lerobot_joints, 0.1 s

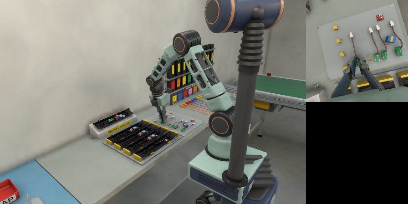R joints 1 29 -12 106 -14 43 89, 496 -163 837, 0 -28 -96, -100 0 0, 11. Torso joints 255. Base. Camera -306 800 1448, 63 -68 -37, -74 -67 -3
{"j1.pos": 0.5, "j2.pos": 29.1, "j3.pos": -12.4, "j4.pos": 106.4, "j5.pos": -14.4, "j6.pos": 42.8, "j7.pos": 89.3, "grip.pos": 8, "t1.pos": 254.7, "forward.pos": 0.0, "left.pos": 0.0, "turn_left.pos": 0.0}

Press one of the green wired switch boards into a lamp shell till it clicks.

{"j1.pos": 0.5, "j2.pos": 29.1, "j3.pos": -12.4, "j4.pos": 106.4, "j5.pos": -14.4, "j6.pos": 42.8, "j7.pos": 89.4, "grip.pos": 8, "t1.pos": 254.7, "forward.pos": 0.0, "left.pos": -0.1, "turn_left.pos": 0.0}
